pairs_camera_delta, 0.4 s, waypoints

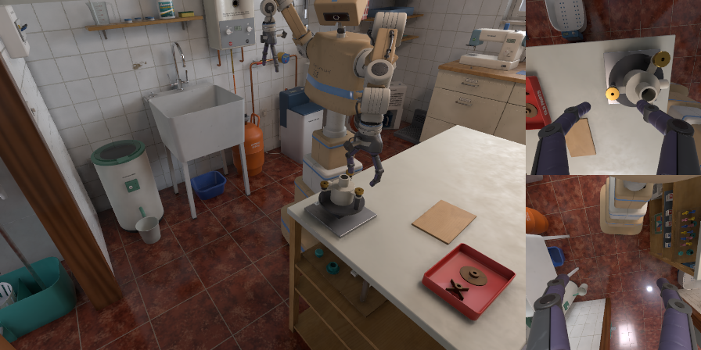R 34 -509 1349, 5 83 55, 39 49 -78, 126, tips 0 -74 146, 0 74 147. L 303 2 890, 4 84 55, -53 -45 72, 68, tips 0 42 146, 0 -42 147. Base. Camera 702, -5 -84 -55

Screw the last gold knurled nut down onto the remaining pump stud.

R: position x=+0 y=+0 z=+0 rotation rx=-0.1 ry=+0.0 rz=+0.0 | L: position x=-5 y=-81 z=-6 rotation rx=-2.0 ry=-41.6 rz=-27.4 grip=+3 thumb thumb_x=+0 thumb_y=+1 thumb_z=+0 index index_x=+0 index_y=-2 index_z=+0 | base forward=-1 left=+0 turn_left=+0.0
